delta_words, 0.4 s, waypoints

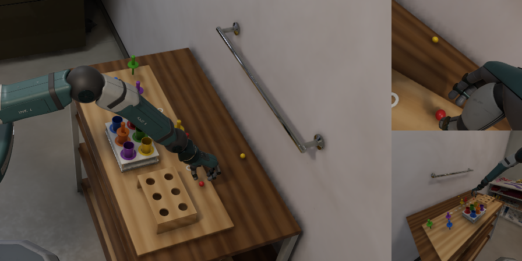R 174 1438 1161, 0 100 0, 98 0 18, 30, tips 15 24 125, 23 69 126, 6 69 126. Base. Camera 2302, 8 72 69, 99 -10 0

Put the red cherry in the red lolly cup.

R down 12 tipaway 0 close 7t500507500i500494500m501494500
